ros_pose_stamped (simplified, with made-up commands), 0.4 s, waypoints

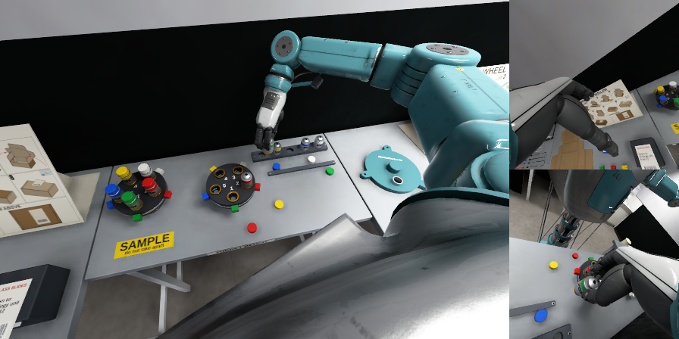R 423 -277 183, 0 0 -100, -49 87 0, 24, tips 14 27 124, 24 65 126, 6 66 125. L 446 351 529, 0 0 -100, -100 0 0, 96, tips 15 12 123, 21 -106 124, 4 -106 125. Base. Head -31 54. Camera 105 -38 588, 51 -31 -81, -52 -85 0
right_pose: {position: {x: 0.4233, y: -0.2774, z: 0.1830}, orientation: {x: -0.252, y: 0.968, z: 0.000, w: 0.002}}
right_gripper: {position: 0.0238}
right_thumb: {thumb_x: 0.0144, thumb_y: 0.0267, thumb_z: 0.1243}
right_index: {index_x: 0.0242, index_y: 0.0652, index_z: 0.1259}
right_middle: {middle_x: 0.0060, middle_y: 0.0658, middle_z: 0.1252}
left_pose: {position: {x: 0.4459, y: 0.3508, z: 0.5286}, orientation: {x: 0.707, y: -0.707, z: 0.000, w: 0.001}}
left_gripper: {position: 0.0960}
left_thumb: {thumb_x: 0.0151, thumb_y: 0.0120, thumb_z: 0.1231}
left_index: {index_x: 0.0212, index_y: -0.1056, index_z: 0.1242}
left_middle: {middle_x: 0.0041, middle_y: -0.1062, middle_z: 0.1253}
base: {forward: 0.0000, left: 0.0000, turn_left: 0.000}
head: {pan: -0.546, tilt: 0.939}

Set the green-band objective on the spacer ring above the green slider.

right_pose: {position: {x: 0.4043, y: -0.2192, z: 0.1998}, orientation: {x: -0.562, y: 0.827, z: -0.001, w: -0.001}}
right_gripper: {position: 0.0089}
right_thumb: {thumb_x: 0.0174, thumb_y: 0.0485, thumb_z: 0.1174}
right_index: {index_x: 0.0226, index_y: 0.0524, index_z: 0.1219}
right_middle: {middle_x: 0.0058, middle_y: 0.0569, middle_z: 0.1220}
left_pose: {position: {x: 0.4458, y: 0.3509, z: 0.5285}, orientation: {x: 0.707, y: -0.707, z: 0.000, w: 0.001}}
base: {forward: -0.0002, left: -0.0001, turn_left: 0.000}
head: {pan: -0.543, tilt: 0.938}
